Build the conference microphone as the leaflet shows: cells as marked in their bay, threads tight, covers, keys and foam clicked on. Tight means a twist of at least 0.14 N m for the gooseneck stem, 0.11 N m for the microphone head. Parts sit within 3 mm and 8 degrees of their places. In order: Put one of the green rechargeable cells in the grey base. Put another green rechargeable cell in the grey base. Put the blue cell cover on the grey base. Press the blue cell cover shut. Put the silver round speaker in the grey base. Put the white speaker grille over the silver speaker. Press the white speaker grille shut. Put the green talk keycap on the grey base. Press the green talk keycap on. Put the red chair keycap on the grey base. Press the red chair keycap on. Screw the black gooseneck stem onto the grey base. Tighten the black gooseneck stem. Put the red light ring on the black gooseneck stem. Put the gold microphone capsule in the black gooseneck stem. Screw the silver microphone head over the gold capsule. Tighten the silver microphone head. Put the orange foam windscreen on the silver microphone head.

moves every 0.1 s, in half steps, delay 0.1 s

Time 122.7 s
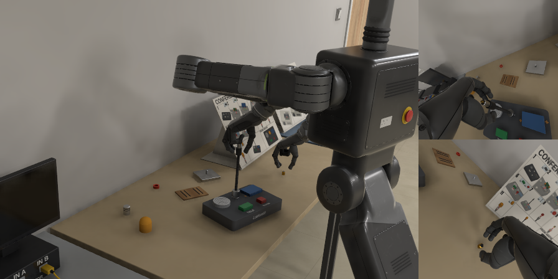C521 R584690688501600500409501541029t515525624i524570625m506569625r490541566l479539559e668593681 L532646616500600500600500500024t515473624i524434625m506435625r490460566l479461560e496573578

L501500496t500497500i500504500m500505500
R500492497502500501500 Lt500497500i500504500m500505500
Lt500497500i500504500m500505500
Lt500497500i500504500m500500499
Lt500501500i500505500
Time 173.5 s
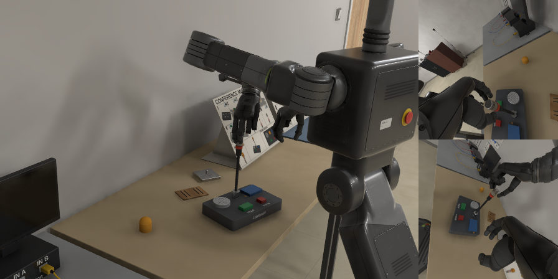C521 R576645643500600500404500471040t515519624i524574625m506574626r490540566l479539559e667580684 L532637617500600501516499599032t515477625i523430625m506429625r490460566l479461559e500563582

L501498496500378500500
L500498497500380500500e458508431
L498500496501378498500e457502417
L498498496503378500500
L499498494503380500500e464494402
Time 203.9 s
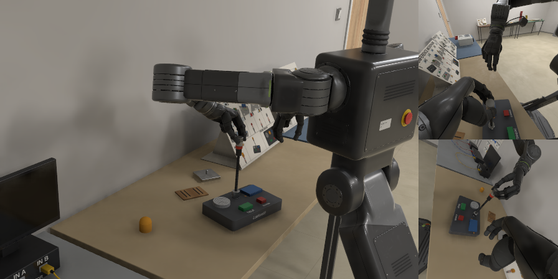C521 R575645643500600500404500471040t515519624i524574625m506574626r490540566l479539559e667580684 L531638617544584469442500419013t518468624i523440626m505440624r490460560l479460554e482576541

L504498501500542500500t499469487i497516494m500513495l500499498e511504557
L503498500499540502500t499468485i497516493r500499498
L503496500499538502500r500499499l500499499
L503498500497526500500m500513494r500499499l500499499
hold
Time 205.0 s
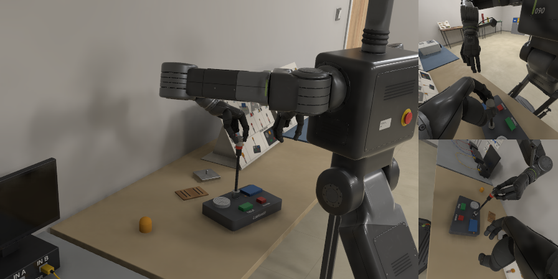C521 R576645643500600500404500471040t515519624i524574625m506574626r490540566l479539559e667580684 L532638617529584454415500447013t518468624i523440625m506440624r490457556l478458551e485578555

L500498497500496500500t500501500i500499500m500499500
Lt500501500i500499500m500498500
Lt499501499i500498499m500497500
Lt499502499i500498499m500497500
L500498497500490500500t498507500i500491500m500490501r500501502l501501503
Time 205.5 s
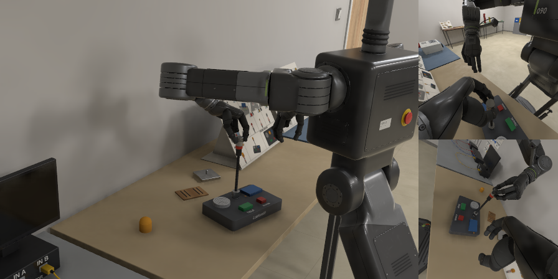C521 R576645643500600500404500471040t515519624i524574625m506574626r490540566l479539559e667580684 L532638617530584454416500445019t518471624i524438625m506437624r491458556l478459551e485578555

L497496495499468502500m500490501r500501506e490490464
L493496492499442502500t498505501m500494501l501501506
L493496489500418500500t498502500m500499500
L496498489501412498500r499500502l500500502e488480388
L498496490501422498500r499500502l500500502
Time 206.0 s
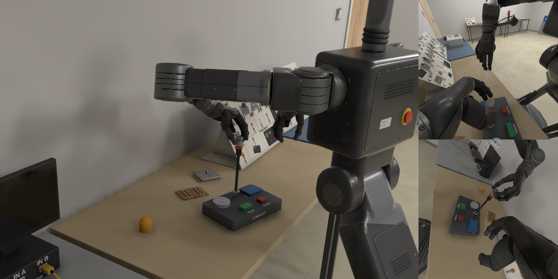C521 R575645643500600500404500471040t515519624i524574625m506574626r490540566l479539559e667580684 L531638616546584471447499415035t516478624i524429625m506428625r491459562l479460557e482575536

L501496493501446498500
L501496498502474501500r500500502l500500502
L502498501r500500502
L502500501500500500500
hold
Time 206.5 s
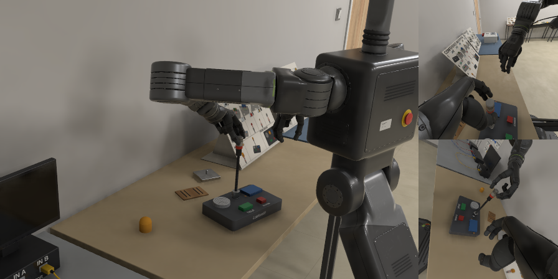C521 R576645643500600500404500471040t515519624i524574625m506574626r490540566l479539559e667580684 L531638616553584487477500403035t515478624i524429625m506428625r490459565l478460559e482572528

hold
L501500498500498500500t500498500i500502500m501503500
Lt500495500i500505500m501505500
L501500498499498502500m500505500
Lt500496500i500505500m500505500
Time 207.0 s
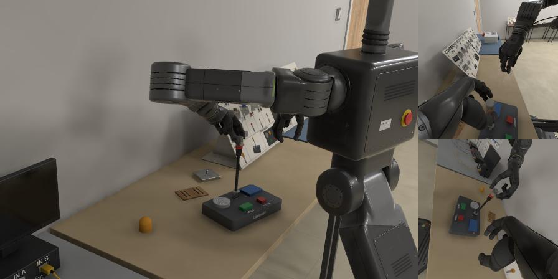C521 R575645643500600500404500471040t515519624i524574625m506574626r490540566l479539559e667580684 L531638616554583488478500403028t515475624i524432625m507432625r490459565l478460559e482572528

Lt500496500i500505500m500505500
Li500505500m500505500
Lt500496500i500505500m500502500
L503498500502502501500t500496500i499500500m500499500
L503498500500514500500t499499500
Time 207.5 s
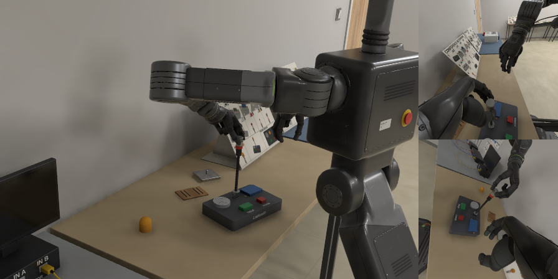C521 R575645643500600500404500471040t515519624i524574625m506574626r490540566l479539559e667580684 L531638616553584487478499402018t516470624i524438626m507437626r490459565l478460559e482572528

L502498501500528500500t501489497i499507498m499507498l501500499
L502498501500536500500t502478491i498515495m499514494r500500497l501500498
L503498503500538500500t503469486i497519493m499518492l501500497
L503498503500536500500r500500497e502508542
L503498503500536500500r500500497l501500498
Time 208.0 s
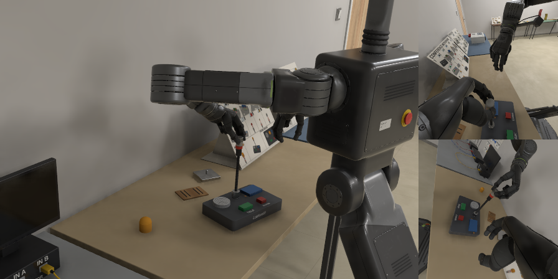C521 R575645643500600500404500471040t515519624i524574625m506574626r490540566l479539559e667580684 L531638616548584475454500411013t517468624i523439625m506439624r490459563l479460557e482575537

L503498500500536500500l501500498
L503498500500536500500t500469486m500514494r500500497l500500498
L504496498500538500500e507502549
L504496498500538500500t497468485r500499497l500500498
L504496498497538500500
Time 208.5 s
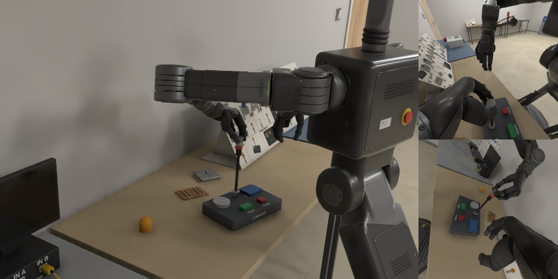C521 R575645643500600500404500471040t515519624i524574625m506574626r490540566l479539559e667580684 L531638617538584462429500429014t520468624i522440625m505440624r490460559l479460554e483577548

L504496498497538500500
L503498497499538502500t496468486m500513495r500499498l500499499
L503498497500536500500e516498551
L503496497497524500500t494468485r500499499l500499499
hold
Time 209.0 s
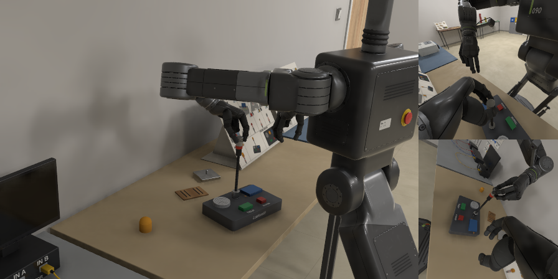C521 R576645643500600500404500471040t515519624i524574625m506574626r490540566l479539559e667579684 L532638617525584453411501454014t520469624i522440625m504440624r490458556l478459552e486577559

L499498494
hold
hold
L502498494499498502500t498483494i499509497m501507497
L501498493500496500500t501500500i500501500m500501500
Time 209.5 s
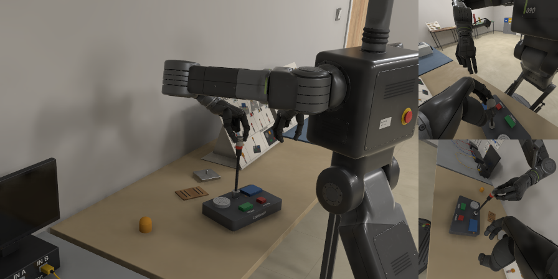C521 R576645643500600500404500471040t515519624i524574625m506574626r490540566l479539559e667579684 L532638617524584451411500455014t516469624i523439626m505440624r490458556l478459551e487577559

Lt500501500i500499500m500499500
L501500493500496500500t500501500i500499500m500498500
L501500493499478502500t500502500i500498500m500497500
L496500492499456502500t500502500i500497500m500497500
L493498489500430500500t500508499i500492499m500491500r500500503l500501502e479494408
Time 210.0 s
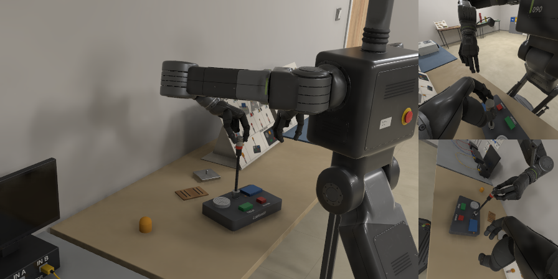C521 R576645643500600500404500471040t515519624i524574625m506574626r490540566l479539559e667579684 L532638616529584454416499446020t516471624i523436626m504437625r490458556l478459551e486577556

L493498489500412500500t499507500m501489501r500501504l501502505e480486387
L495498491501414498500i501495500m502493500r500503504e487478392
L498496493501432498500t499501500m502499500r500501505e495480417
L501496496501460498500m501502500r500500504l500500502
Lr500499503
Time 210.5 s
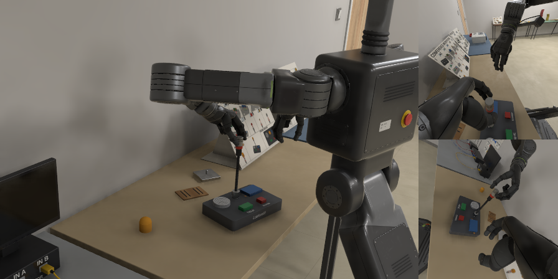C521 R575644643500600500404500471040t515519624i524574625m506574626r490540566l479539559e667580684 L531638615552584482467500406035t515478624i524428626m506428625r490460563l479461557e482573531

Lr500500502l500500502
Lr500500502
Ll500500502
L503498500t500496500i500506500m500505500
L502498501
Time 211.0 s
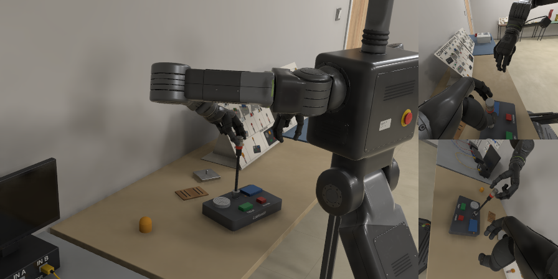C521 R575645643500600500404500471040t515519624i524574625m506574626r490540566l479539559e667580684 L531638616552584482468500405032t515477624i524430626m506430625r490459566l478461559e482573531

L500498503i500506500m500505500
Lt500497500i500506500m500505500
Lt500497500i500506500m500505500
Lt500497500i500506500m500505500
L501498498t500497501i500501500m500501500
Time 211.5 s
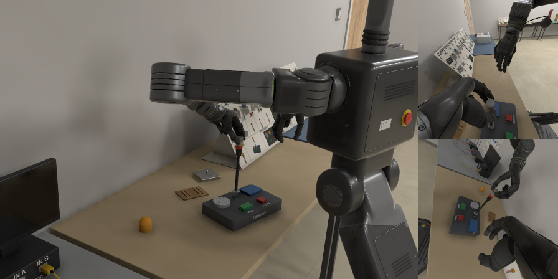C521 R575645643500600500404500471040t515519624i524574625m506574626r490540566l479539559e667580684 L531638616552584482468500405019t515472624i524438626m506437626r490459566l478461560e482573531

Lt500496500m500499499
L501498498499506502500t500495499i499506499m500504499
L503498500500520500500t501484494i498513496m499511496r500500498l501500498
L503498503500532500500t503473489i497519493m499517493r500500497
L503498503500536500500t503469487i496519492m499517492l501500497
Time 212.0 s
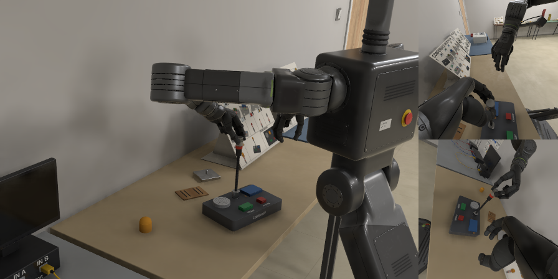C521 R575645643500600500404500471040t515519624i524574625m506574626r490540566l479539559e667580684 L531638617549584476457500410014t515469624i525441626m506439625r490459564l479461558e482575535

L503498500500536500500t503469486r500500497
L503496500500536500500l501500497
L503498500500538500500r499500497e507504549
L503498500500538500500i497519492r499500497l500500498
L503498500500536500500t500468486l500500498
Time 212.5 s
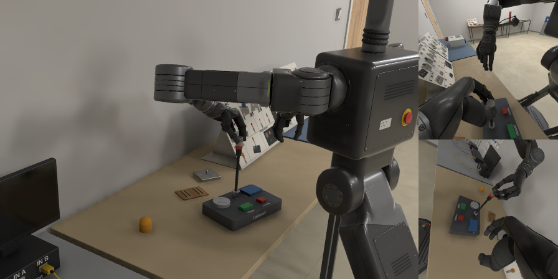C521 R576644643500600500404500471040t515519624i524574625m506574626r490540566l479539559e667579684 L531638617539584462431500428013t519469624i523441626m505441624r490460560l479461554e483577546

L503498497499538502500t498468486m500514494r500499497l500499498
L503496497499538502500
L503496497499538502500e515498555
L501496496497538500500t495467486i498518493m500512495r500499499l500499499
L501496496499538502500
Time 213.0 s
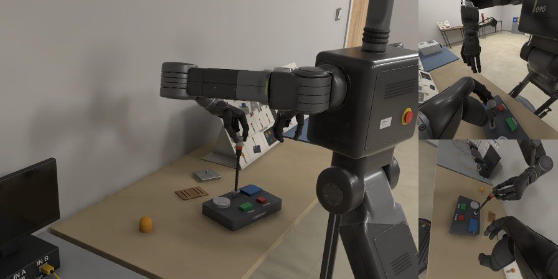C521 R576645643500600500404500471040t515519624i524574625m506574626r490540566l479539559e667579684 L532638617527584453414500449014t521470624i522441626m506442624r490459557l479460552e485578556

L501496496499532502500t493467485r500499499l500499499
hold
Lt491467485r500499499
hold
Lt490467484
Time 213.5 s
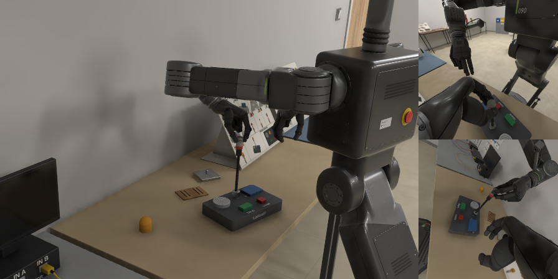C521 R576645643500600500404500471040t515519624i524574625m506574626r490540566l479539559e667579684 L532638617519584450407500464014t519470625i522440626m506441624r490457556l478459551e488578562

Lt497475491i499514495m500509497
L499498494497500500500t503492498i500506498m500504498
L499500494500498500500t506502500i499501499m500500499
L499500494500496500500t505502500i499500499m500499499
Lt504502500i499499500m500498500
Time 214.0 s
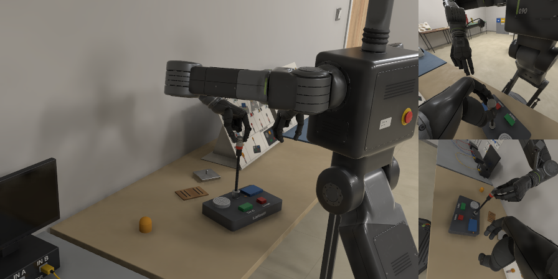C521 R576645643500600500404500471040t515519624i524574625m506574626r490540566l479539559e667580684 L532638617520584450407500463017t518471624i522438626m506441624r490457556l478459551e488578562

Lt502502500i500499500m500497500
Lt499505500i500494500m500494500r500501501l500501501
Lt497509500i500488499m500487500r500501502l501502503
L500494497t496507500i501490499m500489501r500502506l501502505
L501476498t496504500r500501504l500501504
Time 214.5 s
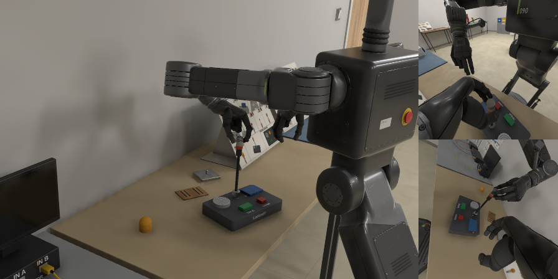C521 R575645643500600500404500471040t515519624i524574625m506574626r490540566l479539559e667580684 L532638617520584450407500463037t518480624i522427625m506428625r490459559l479461554e488578562

L498454496t497501500i501499500e496472492
L483434479506494502500t498506500i501495500m501494500r500500502l500500502e486458463
L465434457512488507500t499508500i500492500m501492500
L444472432517484508500i500493500r500500502l501500502
L428524414517484508500r500500502
